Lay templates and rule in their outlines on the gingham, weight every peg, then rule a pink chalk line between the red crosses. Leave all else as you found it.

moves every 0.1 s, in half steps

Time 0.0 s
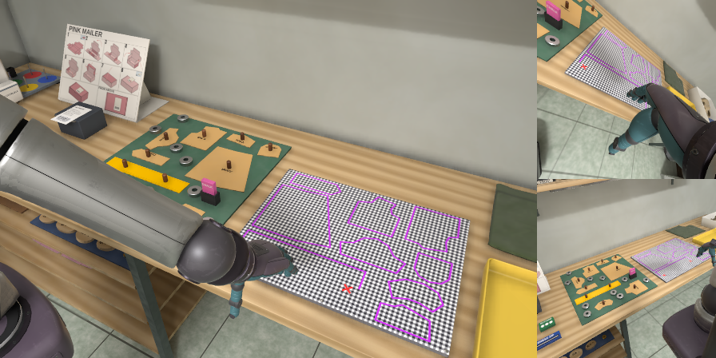C538 R491647358500600500559500581096t515488623i521606624m504606625r487607622l472604602e414534327

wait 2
Ri501500500r500489501l500498501
Ri502500500m501500500r500458494l502476507
Ri502500500m502500500r502437467l506446496
Rm502500500r503449447l507439468
Rr502476457l505461455
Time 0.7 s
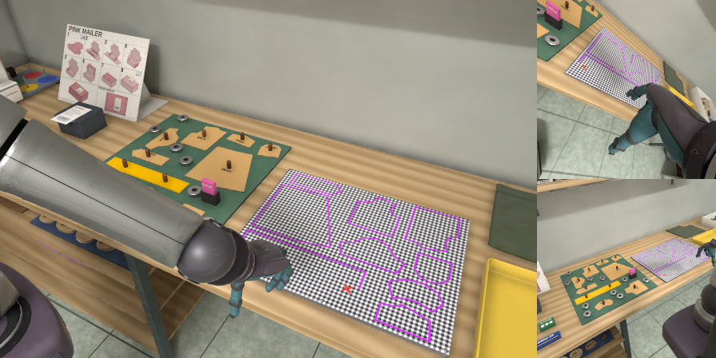C538 R491647358500600500559500581096t515488623i523605624m506606625r489543591l477550598e414534327

Rr501496479l501488464
Rl500500486
Rt500501500i501499500m500499500r500501495l500501494
R497492504t500512501i500485501m500488500
R496482509500498500500i500485501
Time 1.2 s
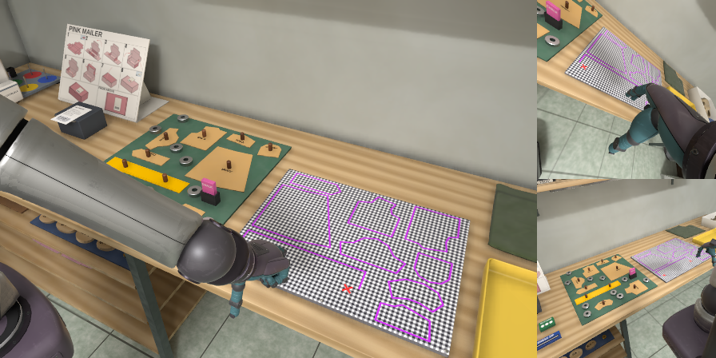C538 R491647358500600500559500581096t515491624i524601625m506603625r490540567l478539561e414534327

R489458532500494500500t500514501i500487500m500488500
R481432561500490500500t500512500i500489500m500488500
R470408597500484500500t500513500i500488500m500488500
R461394629500478500500t500513500i500488500m500488500
R455396652500474500500t500512500i500488500m500488500
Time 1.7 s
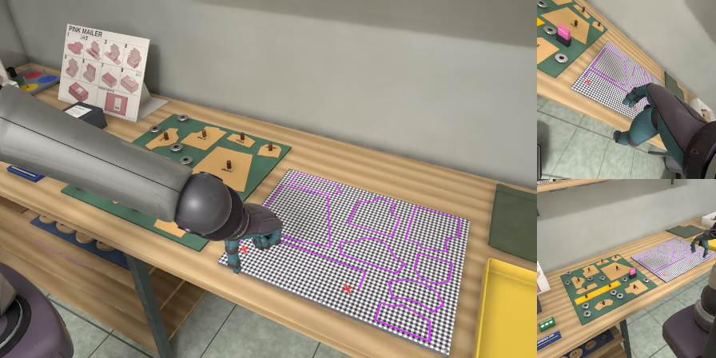C538 R487634371500600500553500585054t515512624i523579625m506583625r490540566l478539560e405531333

R453408662500472500500t500510500i500495500m500488500
R451432665500472500500t500508500i500495500m500495500
R449460666500472500500t500502500i500497500m500495500
R450480668502472499500t500503500
R450492668502472499500t500506499i500497499m500495499r500500499l501500499
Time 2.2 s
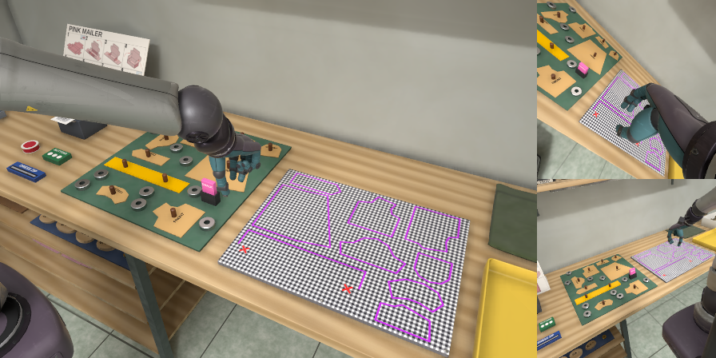C538 R478621404500600499536501593034t515522625i523570625m506571625r490540566l478539560e403531338

R452496667503472501500t500501500i500499500m500499500r500501500
R452498667501472502500r500501500
R452498667502472499500t500498500r500500501
R452500667502472499500
R452500656502474499500
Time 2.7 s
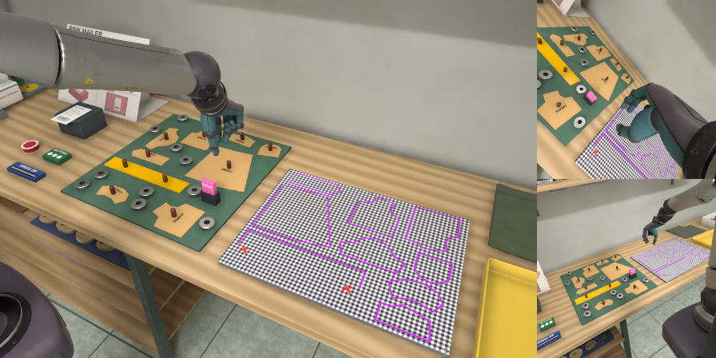C538 R469621437500600499517501599031t515524624i523569625m506570625r490540567l479539559e414535348

R458500635502476499500
R466498602502482499500r500500499
R478498567502488499500
R488498535
hold
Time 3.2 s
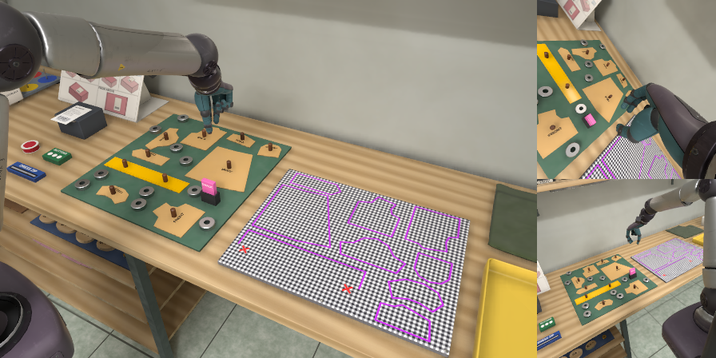C538 R463621457500600500505500600031t515524624i523569625m506570625r490540566l479539559e421540359

R497498504
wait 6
R500498496
hold
hold
hold
hold
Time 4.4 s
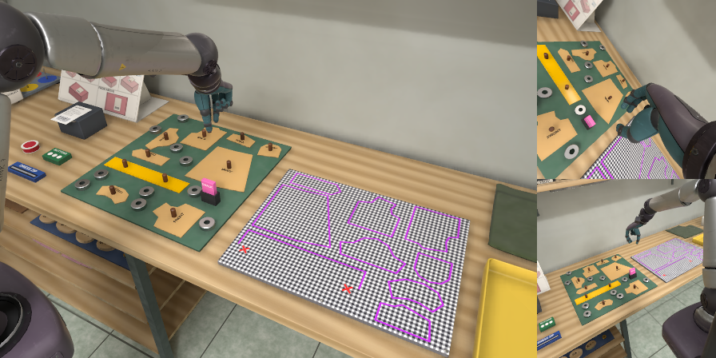C538 R463621458500600500505500600031t515524624i523569625m506570625r490540566l479539559e421540359

R499508498e504512500
R499522498e504526500
R499542498e504542500
R499558498e504554503
R498564496e504560503
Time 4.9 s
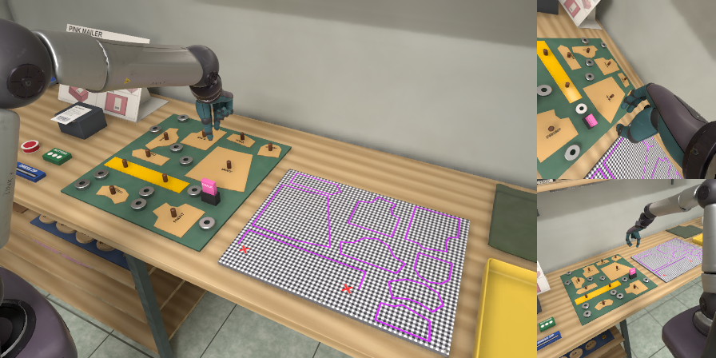C538 R463628458500600500505500600031t515524624i523569625m506570625r490540566l479539559e421545359

R498566496e504562503
R500562496e504562503
R501560497e504560503
R499554498e501558502
R499554498e501558502
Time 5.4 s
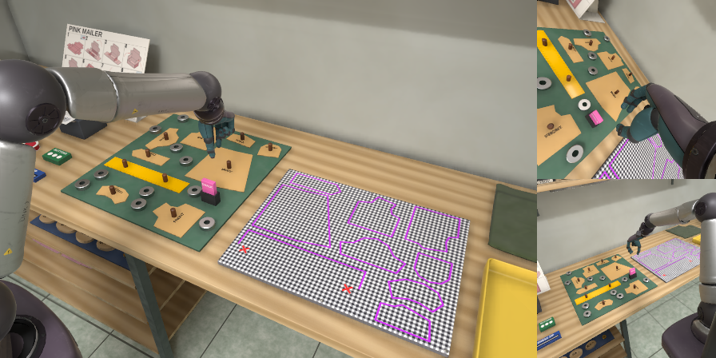C538 R463640458500600500505500600031t515524624i523569625m506570625r490540566l479539559e422557359

R499554498e501558502
R499548498e498558501
R499536498e498550501
Re498532501
hold
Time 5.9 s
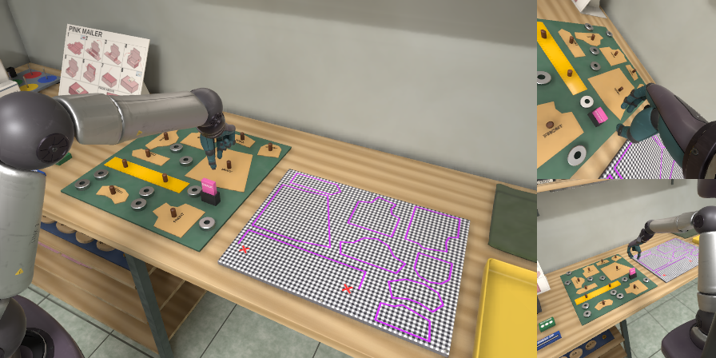C538 R463648458500600500505500600031t515524624i523569625m506570625r490540566l479539559e421567359

hold
hold
hold
B506498504
B519495512
B535492522
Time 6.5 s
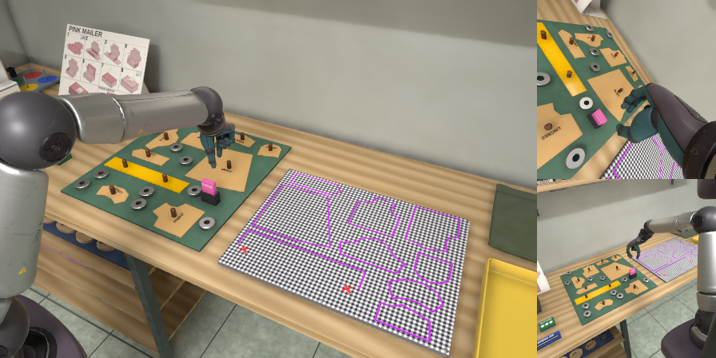C538 R463648461501600500504500600031t515524624i523569625m506570625r490540566l479539559e423567362

B547490529
B553488533
B553488534
B547489531
B537492524
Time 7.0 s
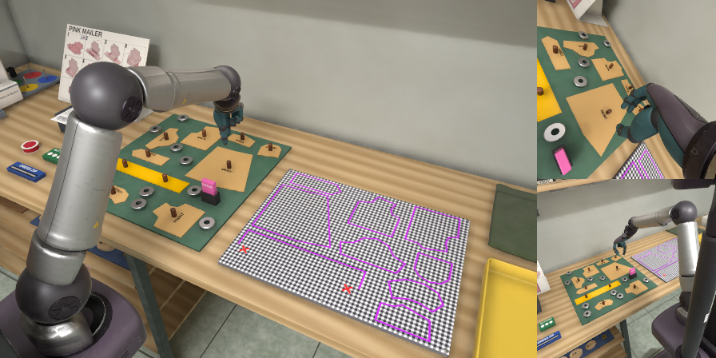C538 R467649490500600500492500600031t515524624i523569625m506570625r490540566l479539559e439567386

R497496495500500500500 B522495514
R497496495
hold
hold
hold
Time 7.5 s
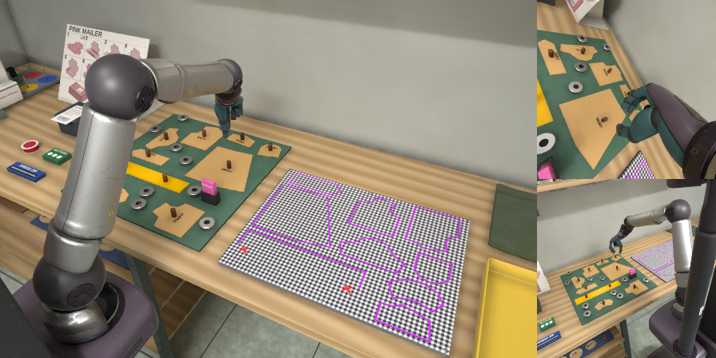C538 R467648494500600500489500599031t515524624i523569625m506570625r490540566l479539559e441567390

hold
hold
hold
R502498504500502500500
R503498514500506500500
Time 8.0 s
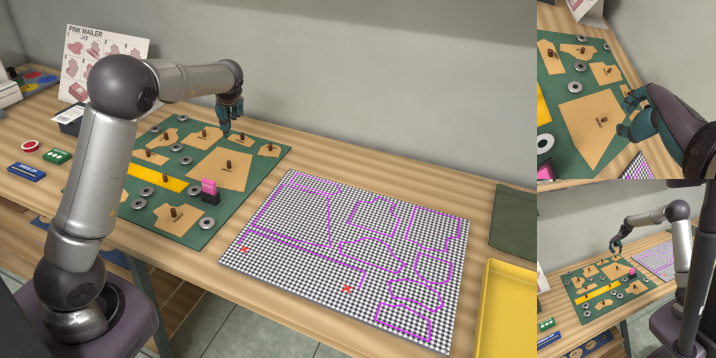C538 R467648495500600500490500599031t515524624i523569625m506570625r490540566l479539559e442567391

R507500541500518500500
R512500570500532500500
R519508605500548500500
R525518631500560500500
R528540649502566499500
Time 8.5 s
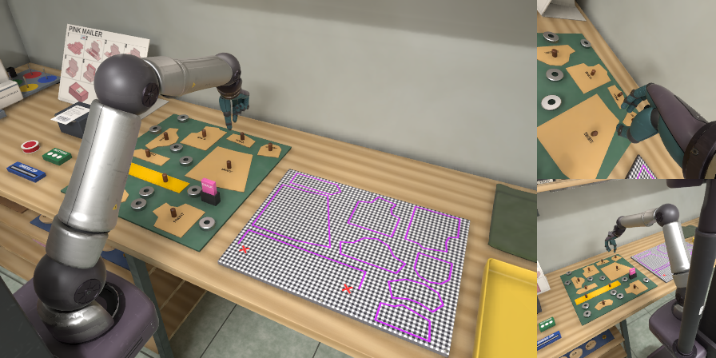C538 R470649510499600499512501599031t515524624i523569625m506570625r490540566l479539559e439572404

R528562654502568499500
R524582642501562497500
R518592621503554496500
R511590584503538496500
R505582551503524496500
